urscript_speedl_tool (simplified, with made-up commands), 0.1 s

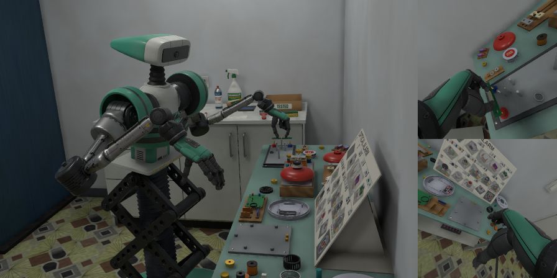R -51 455 1149, 0 100 -1, 92 0 -39, 96, tips 15 -12 123, 21 106 124, 4 106 125, -13 107 122, -28 104 102. L 315 577 1999, 1 100 -3, -98 1 21, 14, tips 16 -27 124, 16 -67 125, 6 -45 62, -10 -43 56, -22 -42 51. Base. Camera 648, -2 28 96, 100 7 0

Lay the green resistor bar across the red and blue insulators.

right: speedl(in_tool([0.000, 0.000, 0.000, 0.00, 0.00, 0.00]), a=5)
right: rq_move(0)
right: set_thumb([0.000, 0.000, 0.000])
right: set_index([0.000, 0.000, 0.000])
right: set_middle([0.000, 0.000, 0.000])
right: set_ring([0.000, 0.000, 0.000])
right: set_little([0.000, 0.000, 0.000])
left: speedl(in_tool([0.000, 0.000, 0.014, -0.03, -0.03, 0.09]), a=5)
left: rq_move(255)
left: set_thumb([0.000, 0.000, 0.000])
left: set_index([0.000, 0.000, 0.000])
left: set_middle([0.000, 0.000, 0.000])
left: set_ring([0.000, 0.000, 0.000])
left: set_little([0.000, 0.000, 0.000])
set_base([0.000, 0.000, 0.00])
